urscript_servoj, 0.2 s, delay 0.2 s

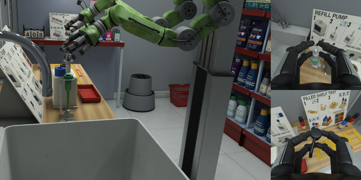R joints -2 -29 73 74 147 81 -101, 621 -219 311, 76 -13 -63, -17 -98 0, 23, tips 18 -19 146, 18 21 146, -18 5 141, -18 -5 141. L joints -4 -33 70 73 136 71 -81, 609 252 272, 76 30 -58, 37 -93 0, 8, tips 18 12 146, 18 -12 145, -18 -16 147, -18 16 147. Torso joints 834. Base. Camera 538 1360 490, -18 -94 -31, -98 16 8
servoj([-0.0369, -0.5094, 1.2804, 1.2914, 2.5641, 1.4056, -1.7715]) # right
rq_move(208) # right
set_thumb([0.018, -0.019, 0.146]) # right
set_index([0.018, 0.021, 0.146]) # right
set_middle([-0.018, 0.005, 0.141]) # right
set_ring([-0.018, -0.005, 0.141]) # right
servoj([-0.0662, -0.5781, 1.2220, 1.2765, 2.3795, 1.2357, -1.4212]) # left
rq_move(239) # left
set_thumb([0.018, 0.012, 0.146]) # left
set_index([0.018, -0.012, 0.145]) # left
set_middle([-0.018, -0.016, 0.147]) # left
set_ring([-0.018, 0.016, 0.147]) # left
set_torso([0.834])
set_base([0.000, 0.000, 0.0000])

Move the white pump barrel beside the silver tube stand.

rq_move(238) # right
set_thumb([0.018, 0.017, 0.127]) # right
set_index([0.019, -0.029, 0.110]) # right
set_middle([-0.018, -0.026, 0.119]) # right
set_ring([-0.018, 0.026, 0.119]) # right
servoj([-0.0641, -0.5751, 1.1768, 1.2681, 2.3866, 1.1790, -1.3797]) # left
rq_move(238) # left
set_thumb([0.018, 0.012, 0.145]) # left
set_index([0.018, -0.012, 0.144]) # left
set_middle([-0.018, -0.010, 0.144]) # left
set_ring([-0.018, 0.010, 0.144]) # left
set_base([0.000, 0.000, -0.0001])
